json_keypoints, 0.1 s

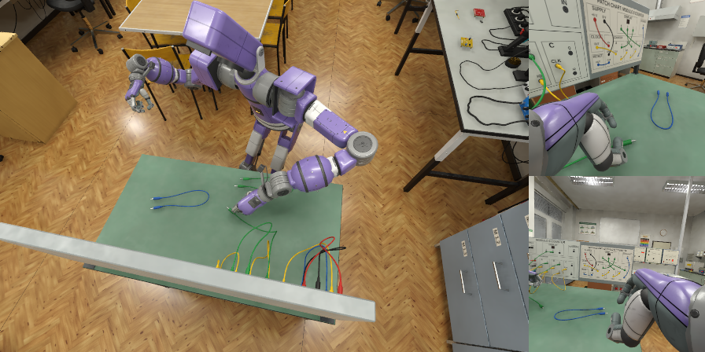R 377 -345 232, 22 62 -75, 88 20 42, 9, tips 18 30 106, 18 65 108, 6 43 74, -10 40 66. L 440 207 106, -5 -56 -83, -100 8 0, 10, tips 17 -30 106, 18 -65 108, 6 -43 74, -10 -40 66. Base. Camera 680 553 1018, -37 -32 -87, -59 80 -4
{"right": {"points": [351.3, -419.9, 321.6, 364.4, -347.9, 225.4, 390.2, -342.0, 237.8], "thumb": [17.6, 29.7, 106.2], "index": [17.7, 64.6, 107.6], "middle": [6.3, 43.3, 73.8], "ring": [-10.1, 40.5, 65.7]}, "left": {"points": [446.1, 274.5, 205.0, 425.7, 208.3, 105.9, 455.1, 205.9, 105.8], "thumb": [17.4, -29.5, 106.3], "index": [17.5, -64.7, 107.7], "middle": [6.0, -43.5, 73.8], "ring": [-10.4, -40.0, 65.8]}, "base": [0.0, 0.0, 0.000]}

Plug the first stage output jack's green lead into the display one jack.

{"right": {"points": [351.6, -419.7, 321.4, 364.8, -347.7, 225.2, 390.4, -341.8, 237.5], "thumb": [17.6, 29.9, 106.2], "index": [17.8, 64.7, 107.6], "middle": [6.3, 43.4, 74.0], "ring": [-10.2, 40.5, 65.8]}, "left": {"points": [463.0, 275.5, 175.0, 442.7, 209.3, 75.9, 472.1, 207.0, 75.9], "thumb": [17.5, -29.6, 106.0], "index": [17.5, -64.0, 107.6], "middle": [5.8, -43.6, 73.2], "ring": [-10.4, -40.3, 65.3]}, "base": [-0.1, 0.2, 0.000]}
